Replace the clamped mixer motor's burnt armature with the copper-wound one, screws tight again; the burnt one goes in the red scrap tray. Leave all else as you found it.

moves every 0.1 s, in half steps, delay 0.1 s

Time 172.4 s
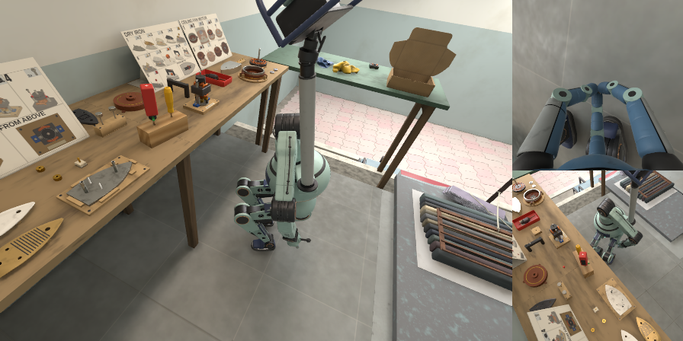C541 R593823461534586538443551436003t500491646i509504646m491504647e548690412

hold
hold
R500498500
R499496498m502500499
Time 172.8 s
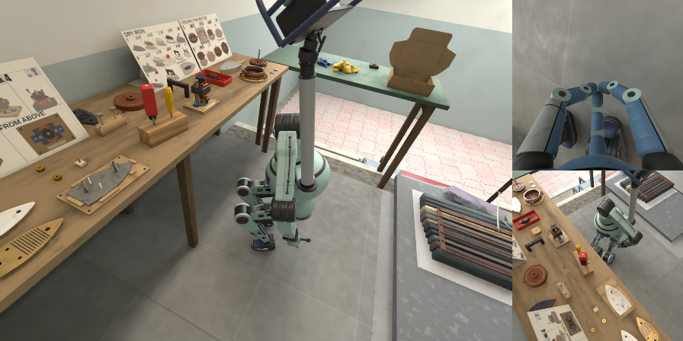C541 R593823461534586538443551436004t500490646i509505647m491505647e548690412

R497496495503500501500i498500499
R495498493
R494500492
R492500488m502500499
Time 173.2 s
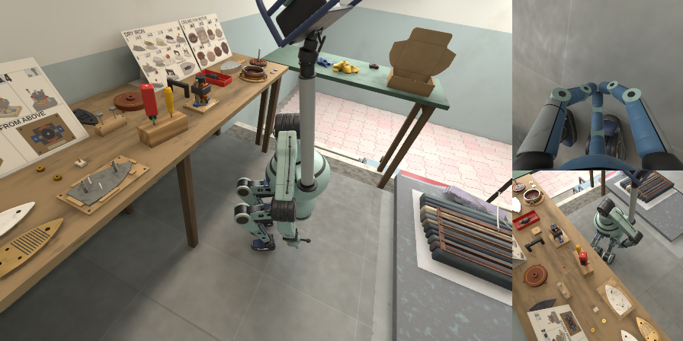C541 R592823460534586538442551436004t500490646i509505647m491505647e547689411

R490500485e489498498
R489500484
R484504484i498500499
R484504484
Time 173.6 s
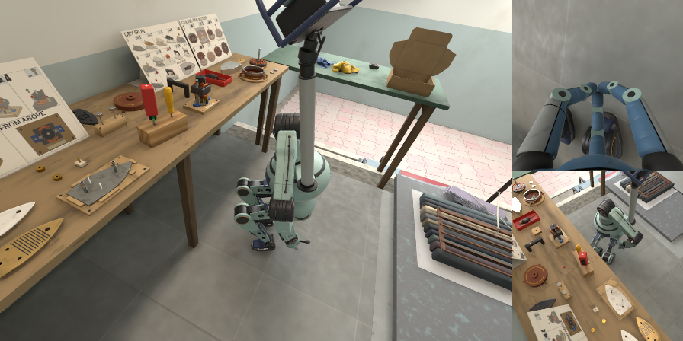C541 R590823457534586538442551436004t500490646i509505647m491505647e544688411

R487500482m502499499
R489500484501498502500i497500499
R486500480
R483500475m503499499
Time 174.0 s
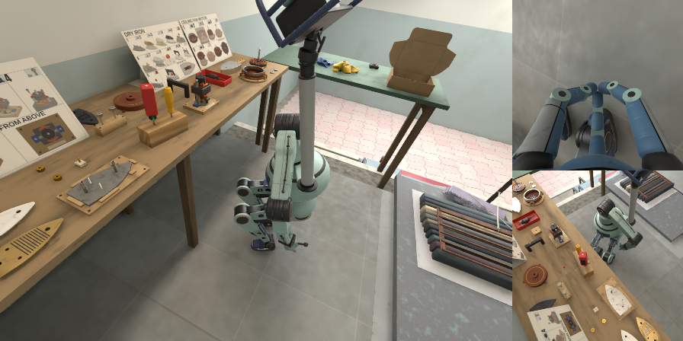C541 R588823453534586539443551436004t500490646i509505647m491505647e542688410

R478500464
R471500454
R466500448
R466500448
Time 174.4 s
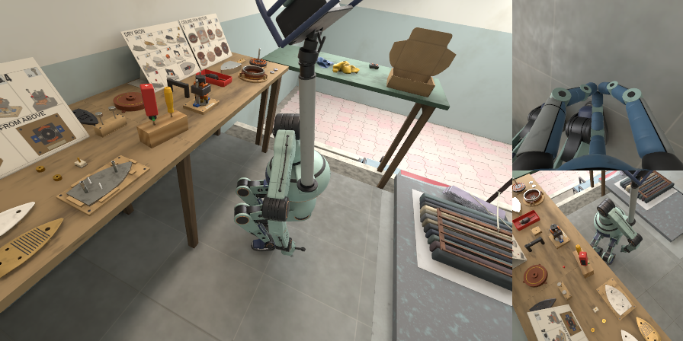C541 R582823445534586539443551436003t500490646i508505647m491505647e538686410

R466500448
R466500448
R466500448
R466500448
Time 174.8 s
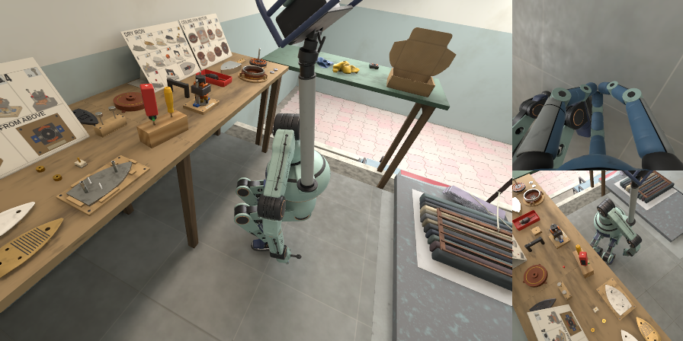C541 R574823432534586539443551436003t500490646i508505647m491505647e533684409

R466500448
R466500448m503499498
R466500448
R466500448
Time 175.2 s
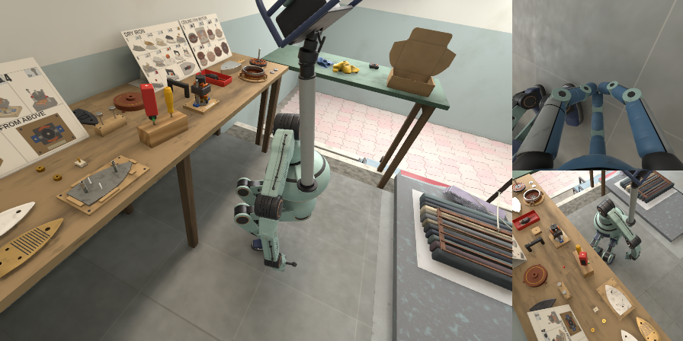C541 R566823420534586539443551436003t500490646i508505647m492505646e530684410

R466500448
R467500450
R470500453
R471500459
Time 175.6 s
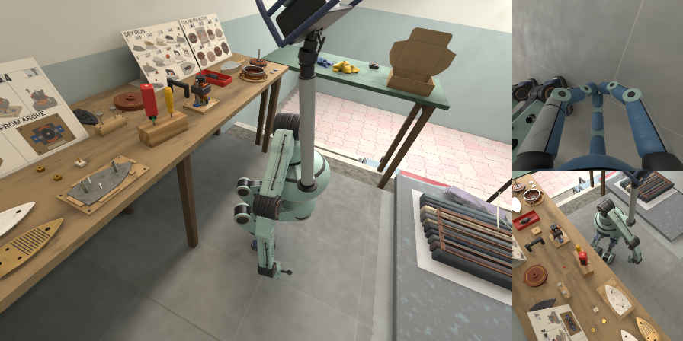C541 R560823410534586539443551436003t500490646i508505647m492505646e530686411

R478500469m503500499
R486500480
R494500492
Ri497500498
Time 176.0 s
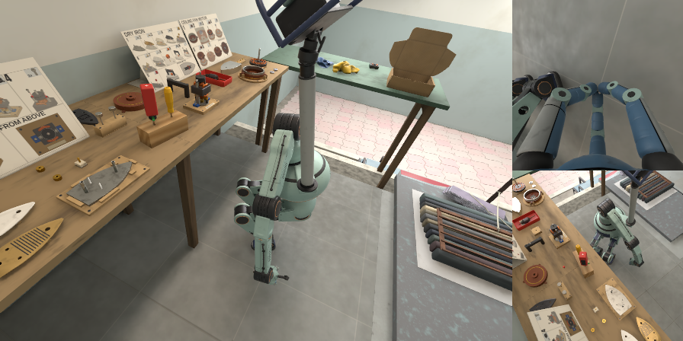C541 R555823405534586539443551436003t500490646i508505647m492505646e530689413

hold
hold
hold
Ri497500499
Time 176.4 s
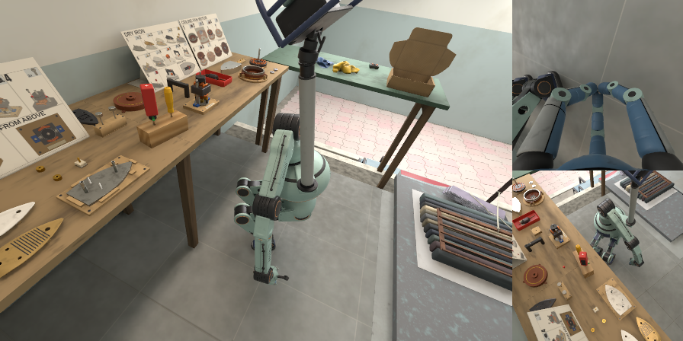C541 R555823405533586539443551436003t500490646i508505646m492505646e530689413

R499498496
R499492491499498498500
R497484482497498495500
R497472471493496493500
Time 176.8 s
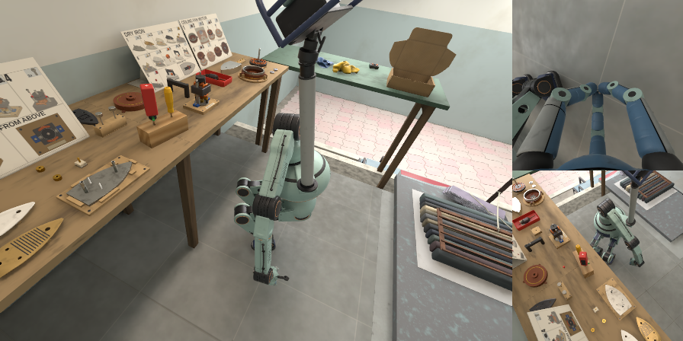C541 R555822403534586538444551435003t500490646i509505646m492505646e529688413

R495460462490494492500m504499499
R494450453489494491500
R493444451489492491500
R493442451487492492500i496500499m503499499
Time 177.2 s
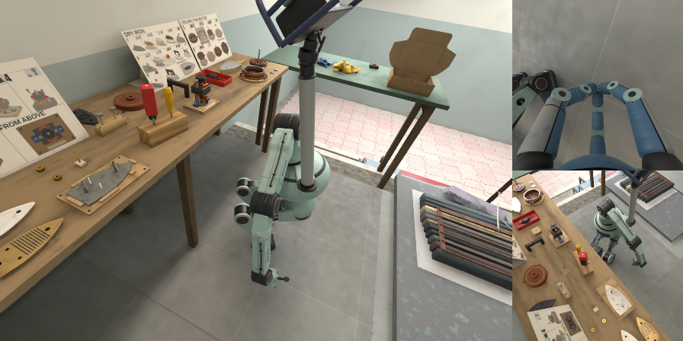C541 R554813394538587533449549429003t500490646i509505646m492505647e527680408

R494438453486492490500
R494436456486492490500
R494440460487492492500i496500499
R495446465490492492500
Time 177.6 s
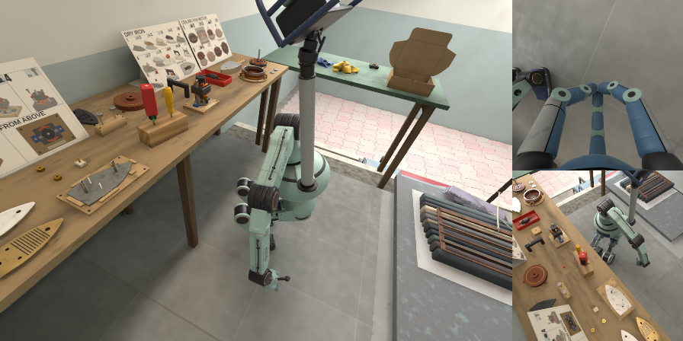C541 R553797383541587525458543420003t500490646i508505647m492505647e522663403

R496458473491494494500
R496472483
R497486492496498498500
R501494497
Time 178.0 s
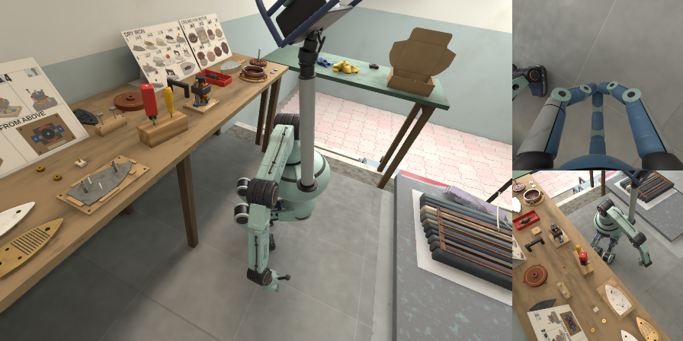C541 R552791379543587523461540417003t500490646i508505647m492505647e521658402

hold
Rm503499498
Ri496499498
hold
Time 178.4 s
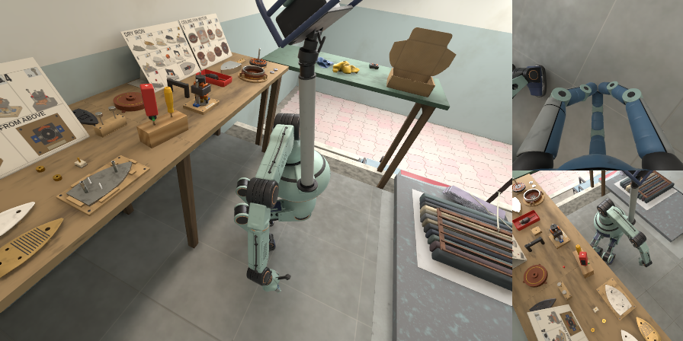C541 R552791378543587522462540417003t500490646i508505647m492505647e521657402

R500492500e501494502
R500480500e503482501
R500470500e503472501
R500460500e504462499
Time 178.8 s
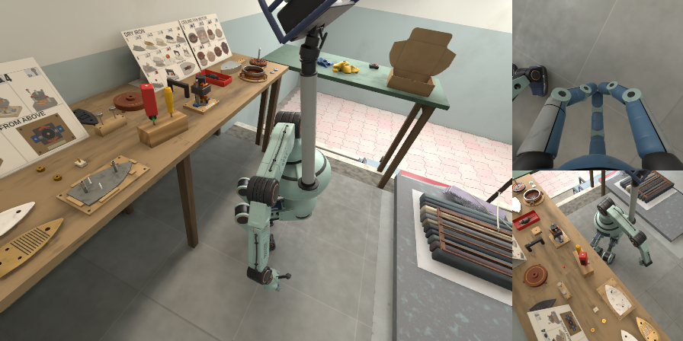C541 R552788378543587522462540417003t500490646i508505647m491504647e521655402

R499450498e506452501
R500444500m504500498e506444498
R500450500e507450500
R498454501e508456502
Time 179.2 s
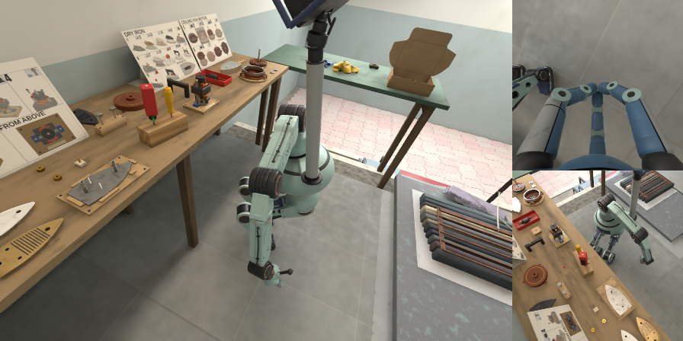C541 R552775378543587522462540417003t500490646i508505647m492505646e523642402

R498456501m504500499e508458502
R500456500e508458502
R500456500i497500499e508458502
R500456500e507458500
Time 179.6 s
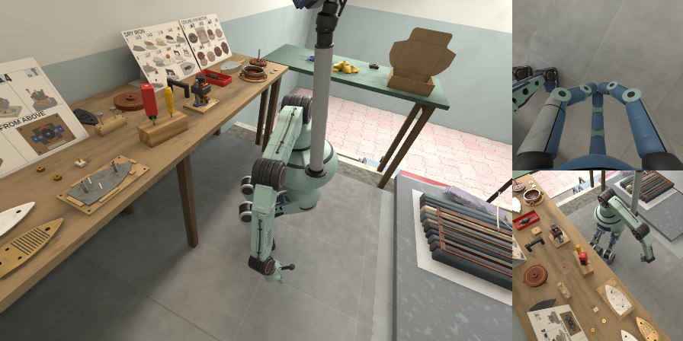C541 R552766378543587522462540417003t500490646i508505647m492505647e524634402

R500456500e506456501
R499456498m504499498e506456501
R500456500e504456499
R500458500e504458499
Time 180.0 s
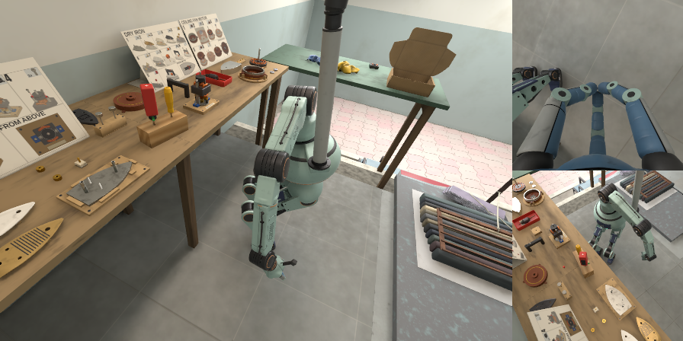C541 R552757378543587522462540417003t500490646i508505647m492505647e525624402

R500460500e504460499
R500458500e502460499
R501458502e502458499
R501460502e502460499
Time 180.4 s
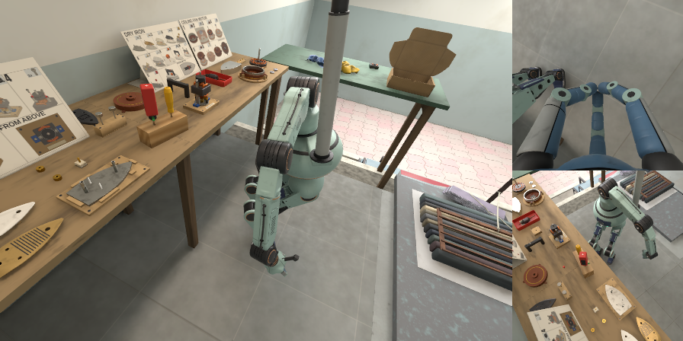C541 R552747378543587522462540417003t500490646i508505647m492505647e526615402

R500464500i496500498e502464499
R500472500e503472501
R501482502
hold
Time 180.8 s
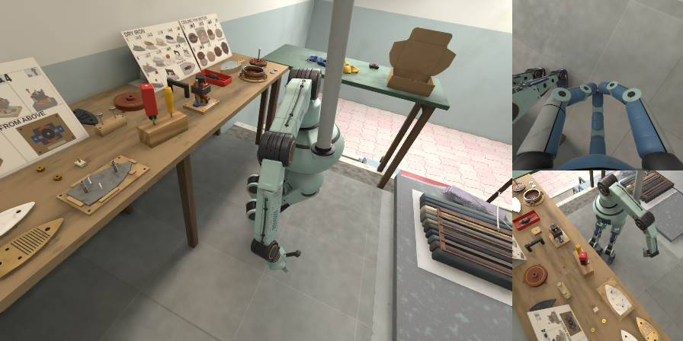C541 R552740378543587522462540417003t500490646i508505647m492505647e526607402

R502498499
hold
R500498500
hold
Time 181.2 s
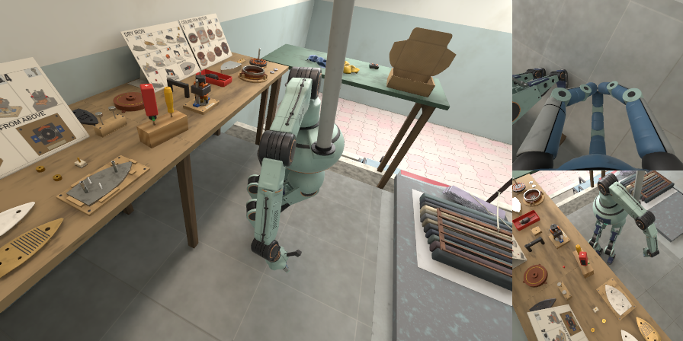C541 R552740378543587522462540417003t500490646i508505646m492505647e526606402

hold
R495492493
R490484485498502501500
R481470472494502502500
R471454459491502501500
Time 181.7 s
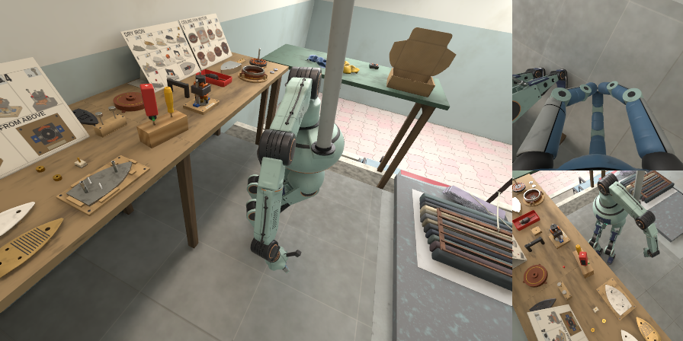C541 R551738377543588521461539417003t500490646i508505646m492505647e526605402

R458436446487502502500
R449422440485502503500m503499499
R441414439483502504500
R436412440482502505500
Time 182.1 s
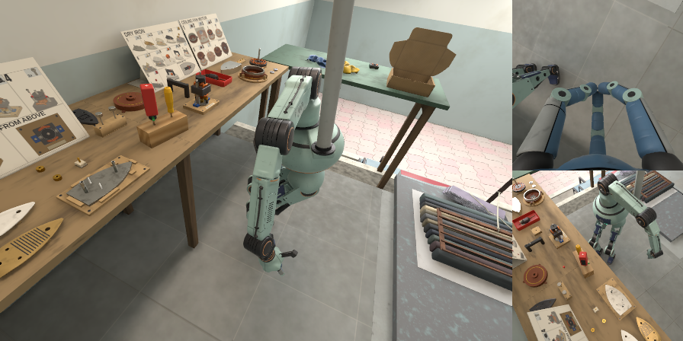C541 R543725366542590512459531414003t500490646i508505646m492505647e522593401

R434412446482502505500
R429410450482500505500
R425408452483500507500
R426410456483500507500
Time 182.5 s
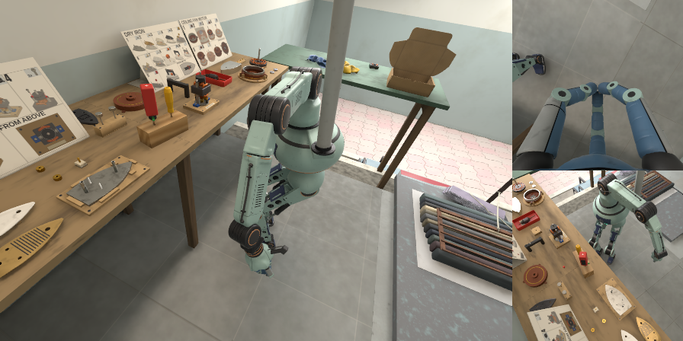C541 R528705353538593499458516411003t500490646i508505646m491505647e516577404

R424410460481498508500
R423412466482498510500i497500499m504499498
R419410474482498510500
R416410480484498511500
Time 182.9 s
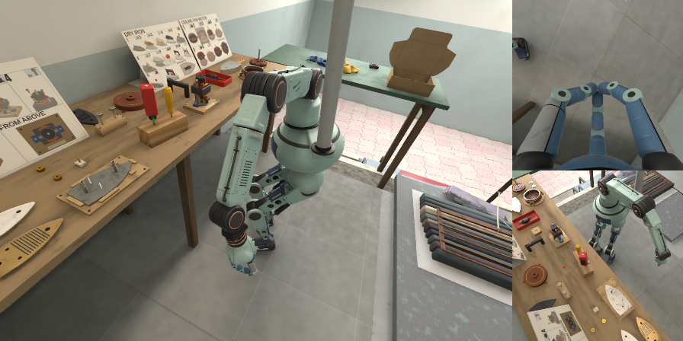C541 R510686344532594487458501409003t500490646i508505646m491505647e510564409

R413410490485496510500
R414414499486494512500
R410416507487494514500
R408416515489494512500
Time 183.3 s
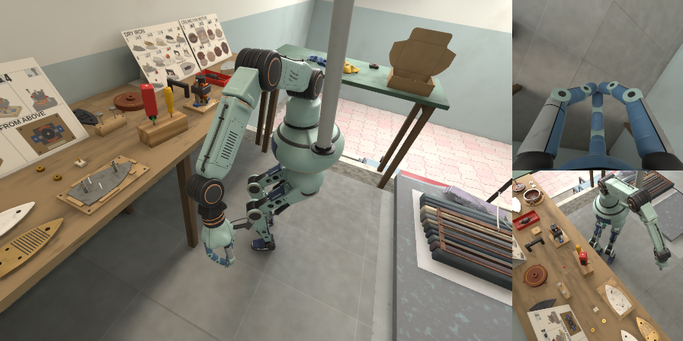C541 R491666341525594476461487409003t500490646i508505647m492505647e505552417

R410416521489494512500
R412418527490494514500
R412420534491494516500i496500499
R411420540493494515500m503499498
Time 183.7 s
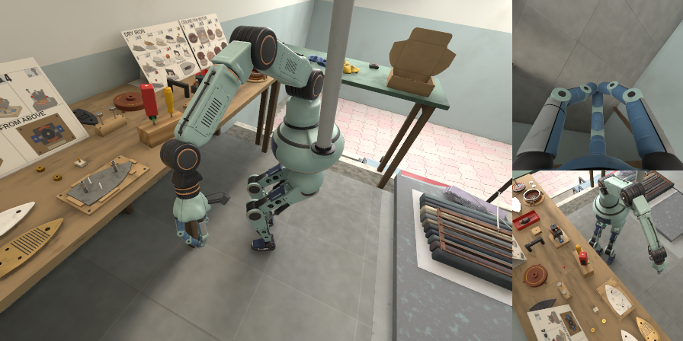C541 R469645346515594468468474409003t500490646i508505647m492505647e500540429

R413422543493494515500
R415422546494494516500
R418422554495494518500
R421422558495494518500
